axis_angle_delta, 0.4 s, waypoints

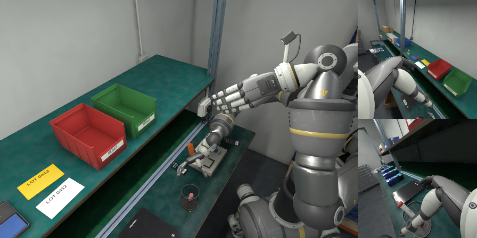R 566 -86 167, 21 83 -53, 97 -22 4, 81, tips 13 -22 97, 18 97 99, 3 98 100, -10 98 97, -23 96 80. L 531 65 704, 33 -69 -65, -90 -43 0, 81, tips 13 10 103, 18 -89 104, 3 -89 105, -11 -90 102, -24 -88 86. Camera 751 501 1006, -16 -76 -64, -98 20 1

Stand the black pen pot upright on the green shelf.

right position: -3.1 -3.2 -5.4; rotation: 0.50 -0.14 -0.86 26.6; thumb: 0.0 0.4 0.2; index: 0.0 0.0 0.1; middle: 0.0 0.0 0.0; ring: 0.0 0.0 0.0; little: -0.1 0.0 0.0
left position: 0.0 0.0 0.0
